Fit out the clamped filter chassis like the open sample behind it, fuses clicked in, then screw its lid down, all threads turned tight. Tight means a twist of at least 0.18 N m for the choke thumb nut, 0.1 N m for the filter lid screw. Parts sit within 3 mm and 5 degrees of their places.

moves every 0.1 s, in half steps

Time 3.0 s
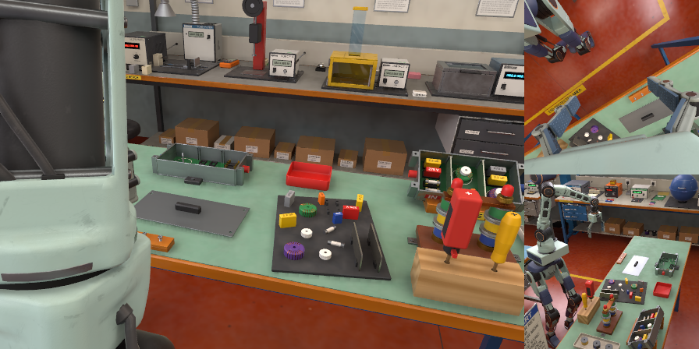C526 R438574385500600501418500557138e473471312

hold
R500494500
R500480500e500482500
R500464500e500464500
R500454500e500456500
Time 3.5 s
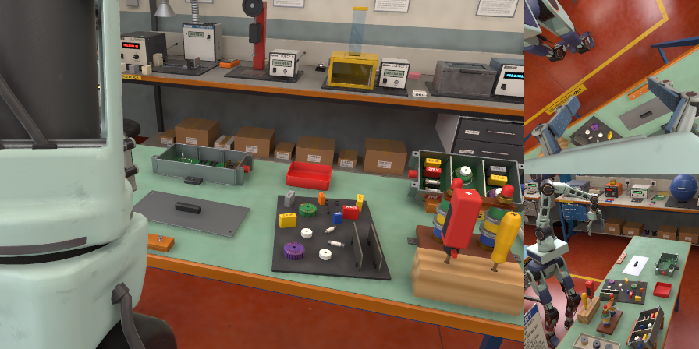C526 R438568385500600501418500557138e473467311

R500454500e499458498
R500460500e500460500
R500474500e500464504
Re500480504
hold
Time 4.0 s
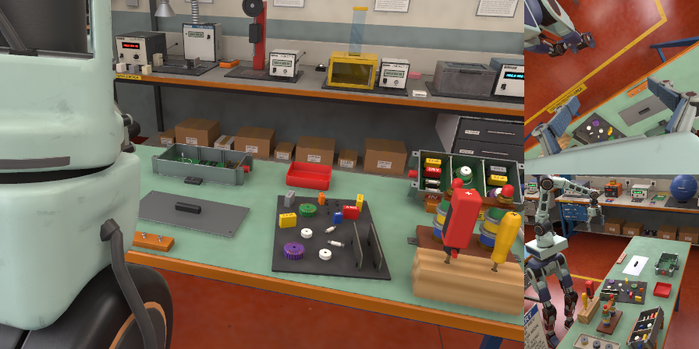C526 R438561385500600501418500557138e473458312

R500500500
hold
hold
B501501500
B503503502
B508507506
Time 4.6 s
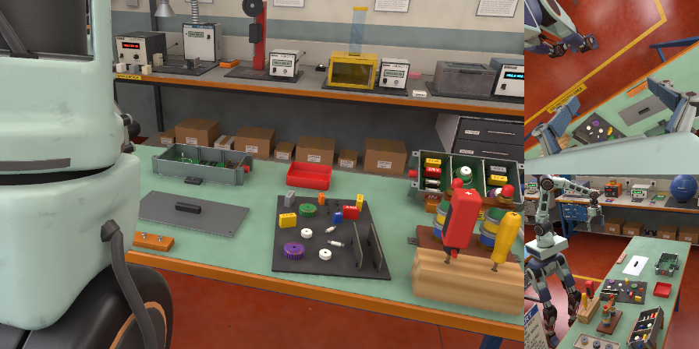C526 R438561386500600501418500557138e473458312

B513512509
B518517512
B522521515
B526525518
B530528520
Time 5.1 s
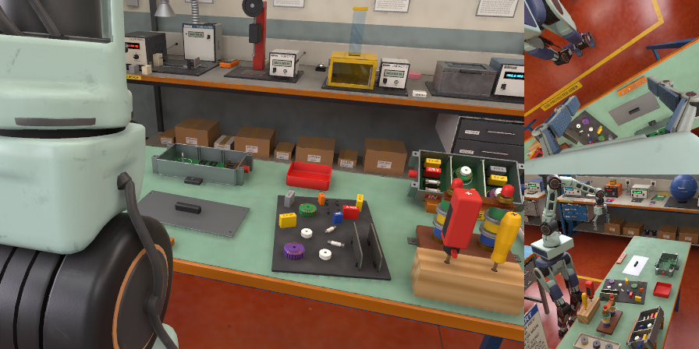C526 R430561398500600501415500552138e469458326

B533531523
B535534525
B537536526
B539538527
B539538527
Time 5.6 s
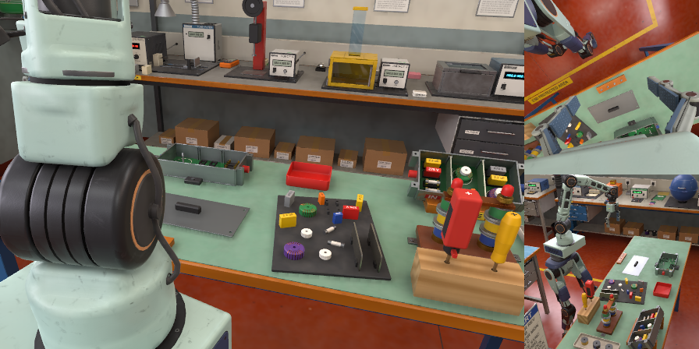C526 R414561420500600501410500544138e460458352

B540538527
B541539528
B540538528
B538538527
B536535525
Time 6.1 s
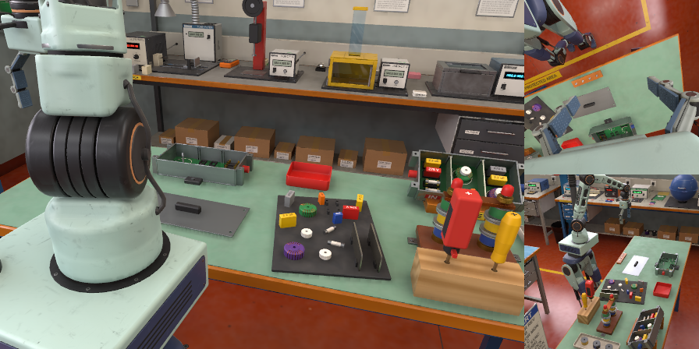C526 R396561441500600501407500536138e446458380

B534533524
B532530522
B528527519
B525524517
B520519514
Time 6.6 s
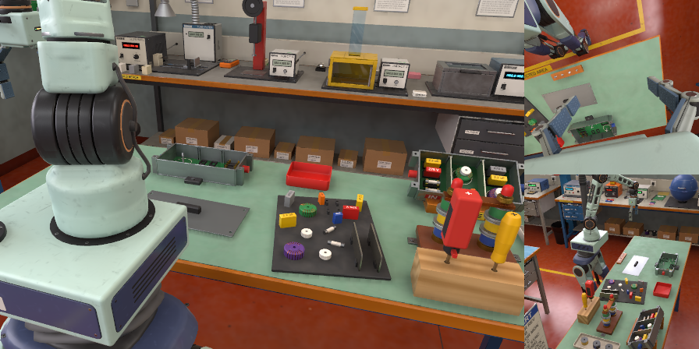C526 R377561459500600501404500527138e434458401

B516515511
B512511508
B507506505
hold
hold
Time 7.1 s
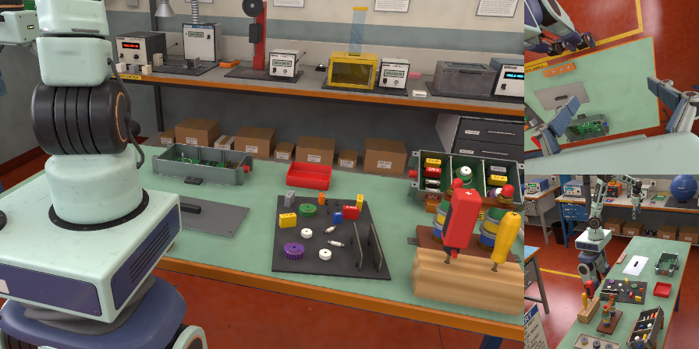C526 R371561464500600501403500525138e430458407

hold
hold
R513504511
R531508523500502500460
R556514539502504500460
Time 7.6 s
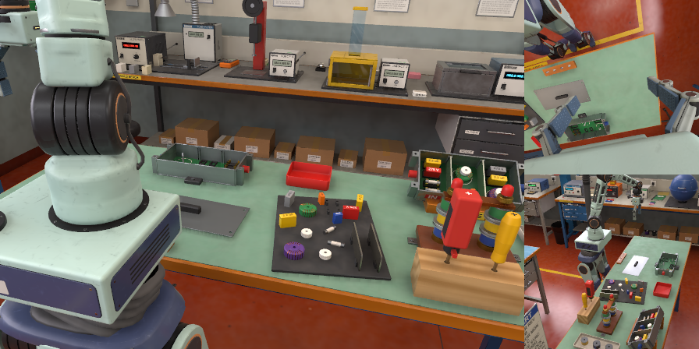C526 R375562466500600501403500525135e431458407

R577520550502506498460
R589522556502506498460
R593524558502506498460
R597524555504506498462
R599524551504506498500
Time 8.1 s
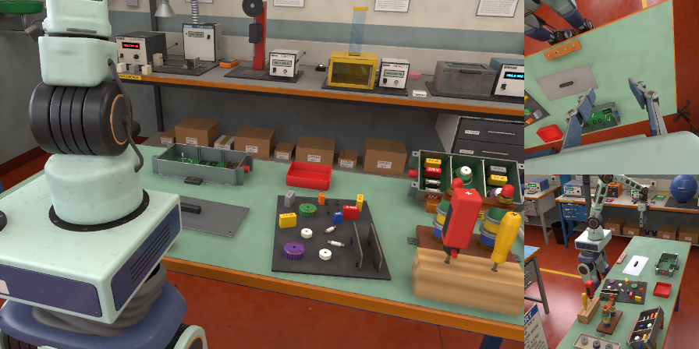C526 R398568481501600503405500530069e435459410

R600522545504508498500
R600522541504508498500
R604522537504508496500
R606522531504508496500
R605522523504508498500
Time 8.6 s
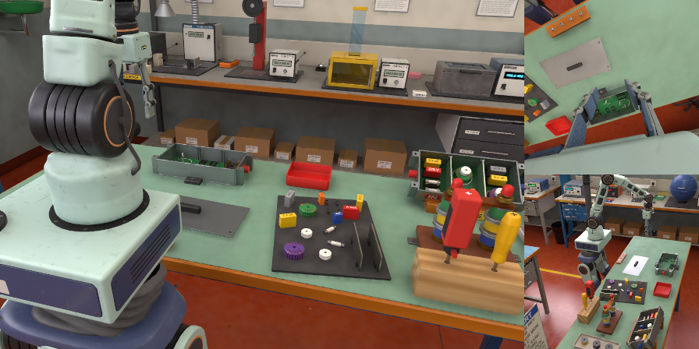C526 R426574492503600505407501537060e442460414

R609524515504508498500
R608524507504508496500
R606522497504508496500
R605522487504510498500
R607522477506510498500
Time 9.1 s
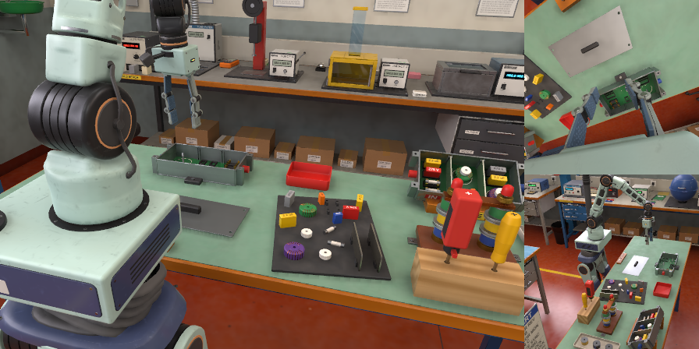C526 R455580492506600508410502544060e448461415

R605522467506510498500
R598522457504508496500
R594522447504508496500
R591524439504508498500
R585522432504508498500
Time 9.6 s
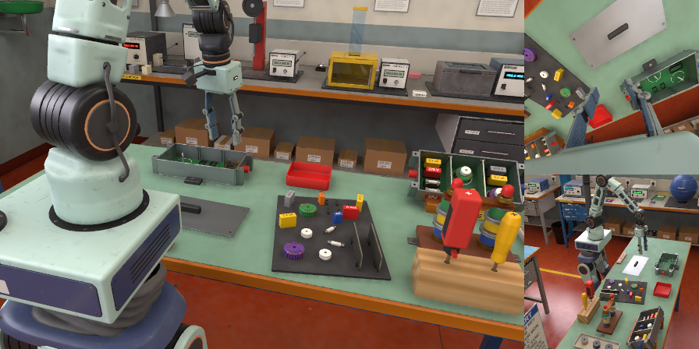C526 R482587479508599512414501552060e454460409

R578522426504508498500
R572522422504508498500
R570522416502508498500
R566522415502508498500
R560522411502508498500
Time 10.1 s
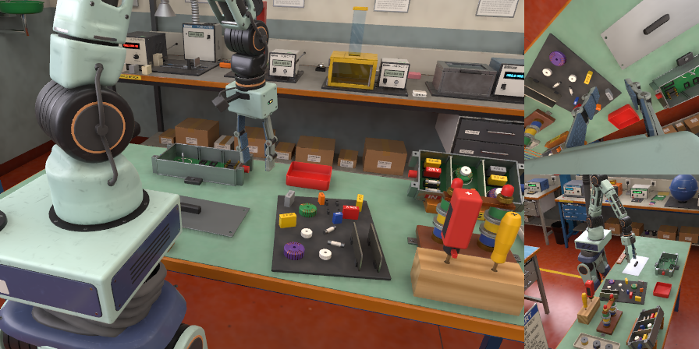C526 R503593457510598515418500558060e458459402

R556522409502508498500
R553522405502506498500
R549524405502506498500e528502467
R546530408502506498500
R538544420502504498500
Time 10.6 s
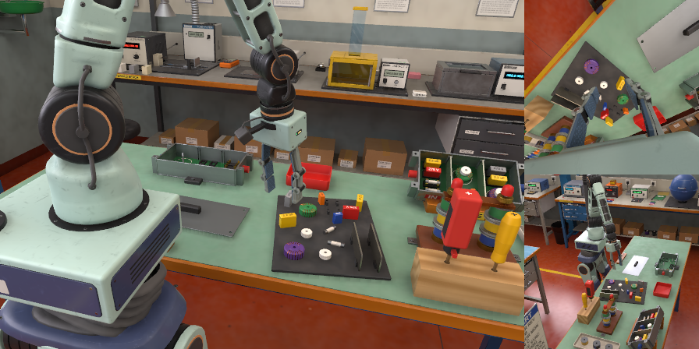C526 R516600432513598517422499562060e466459393

R527558437500504498500
R516560461
R507554482
R502540494500500500500
R500524498
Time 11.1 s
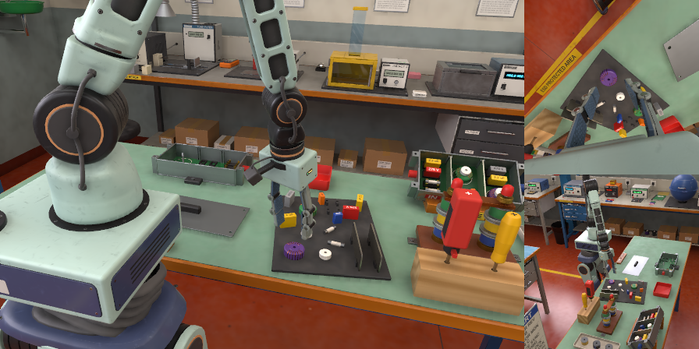C526 R521613422513598517423500564060e481466391

R500510500
hold
hold
hold
R502504500500506500500
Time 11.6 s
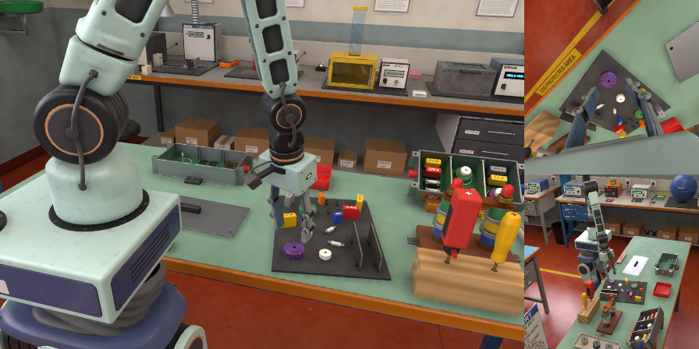C526 R521615422513598517423500564060e482466392

R504510500498514500500
R508518500498522500500
R508524498498528498500
R506534498500522500500
R502538500500514500500
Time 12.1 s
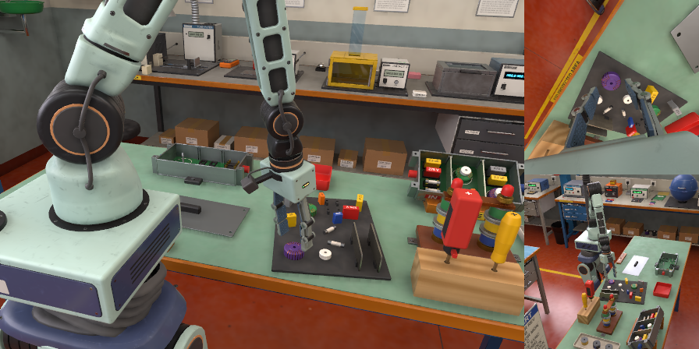C526 R522621422516598513436500577060e486470398

R502532500
R500522500
R500512500
hold
hold
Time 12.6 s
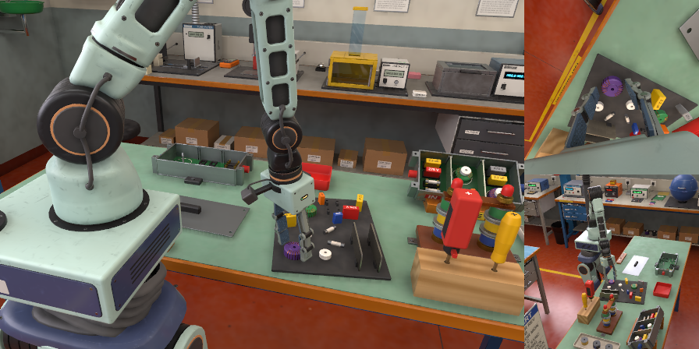C526 R523626422517598513438500579060e491473400

R500498500500500500474
hold
R500500500
hold
hold
